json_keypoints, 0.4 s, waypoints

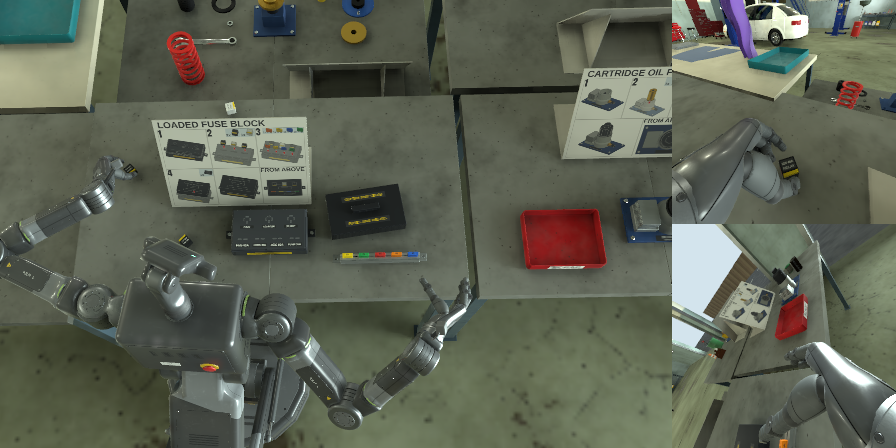R 174 -648 187, 95 20 -24, 12 -95 -30, 96, tips 15 -12 123, 21 106 124, 4 106 125, -13 107 122, -28 104 102. L 507 288 51, 42 -37 -83, -65 -76 0, 28, tips 16 -17 124, 15 -77 126, 6 -44 74, -10 -40 66, -22 -39 60. Base. Camera -257 -425 1783, 34 4 -94, 7 -100 -2
{"right": {"points": [60.3, -671.9, 215.5, 167.3, -593.2, 204.4, 181.5, -703.0, 169.8], "thumb": [15.0, -12.0, 123.1], "index": [21.1, 105.7, 124.2], "middle": [3.9, 106.3, 125.3], "ring": [-12.5, 106.7, 121.6], "little": [-28.2, 104.4, 102.2]}, "left": {"points": [456.9, 332.5, 150.6, 491.7, 270.4, 51.1, 522.9, 306.5, 51.0], "thumb": [15.5, -17.5, 124.2], "index": [15.3, -76.6, 125.7], "middle": [6.5, -43.8, 73.9], "ring": [-10.2, -40.0, 65.8], "little": [-21.7, -39.0, 59.9]}, "base": [0.0, 0.0, 0.000]}

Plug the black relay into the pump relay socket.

{"right": {"points": [59.8, -671.7, 215.8, 166.8, -593.0, 204.6, 181.1, -702.8, 170.1], "ring": [-12.6, 106.7, 121.6]}, "left": {"points": [457.4, 331.8, 130.9, 492.3, 269.6, 31.4, 523.7, 305.9, 31.4], "thumb": [15.5, -17.6, 124.2], "index": [15.3, -77.3, 125.7], "middle": [5.7, -43.7, 73.6], "little": [-21.5, -39.0, 60.0]}, "base": [-0.2, -0.3, 0.000]}
